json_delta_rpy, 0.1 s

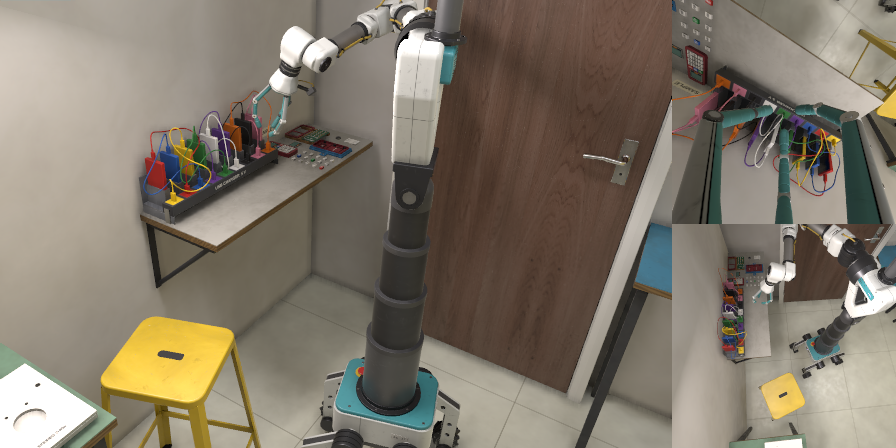R 489 -315 1066, 36 -11 -93, 30 95 0, 40, tips 0 -26 199, 23 13 199, -23 13 200. Base. Camera -104 1242 1737, 20 -83 -52, -97 -25 4

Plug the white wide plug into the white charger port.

{"arm": {"position": {"x": -5.3, "y": 4.4, "z": 16.3}, "rotation": {"roll": 0.6, "pitch": 3.0, "yaw": -0.2}}}
